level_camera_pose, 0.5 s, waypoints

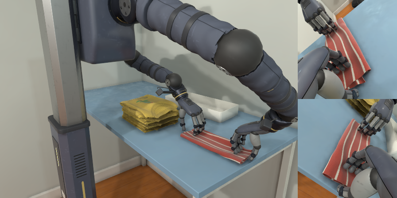R 314 423 693, -3 100 4, -63 -5 78, 36, tips 15 21 124, 21 72 125, 4 72 125, -12 73 121, -28 75 109. L 163 424 886, 3 100 -4, -62 5 78, 50, tips 15 -15 125, 21 -79 125, 4 -80 125, -13 -80 122, -27 -82 110. Base. Camera 442, -1 30 95, 100 2 0
R579606423497600504437495578036t500500500i500500500m500500500r500500500l500500500 L541606471503600496438505578050t500500500i500500500m500500500r500500500l500500500 B500500500

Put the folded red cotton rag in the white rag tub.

R578607423497600504437495578036i500499500r500501500 L541607471503600496438505578050m500501500
